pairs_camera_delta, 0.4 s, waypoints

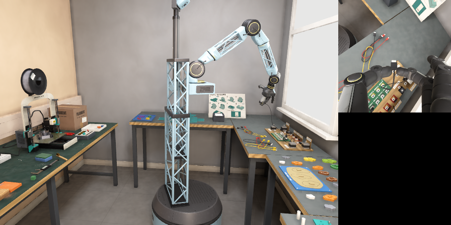R 850 -80 2078, -5 74 67, 78 -39 49, 9, tips 0 -18 159, 30 93 176, 0 14 161, -30 95 176. Base. Camera 635, 0 -98 -21

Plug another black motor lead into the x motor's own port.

position x=-16 y=-58 z=-52 rotation rx=-2.8 ry=-1.8 rz=-8.9 grip=-9 thumb thumb_x=+0 thumb_y=+10 thumb_z=-7 index index_x=+0 index_y=-2 index_z=+1 middle middle_x=+0 middle_y=-17 middle_z=-9 ring ring_x=+0 ring_y=-3 ring_z=+1 | base forward=+0 left=+0 turn_left=+0.0
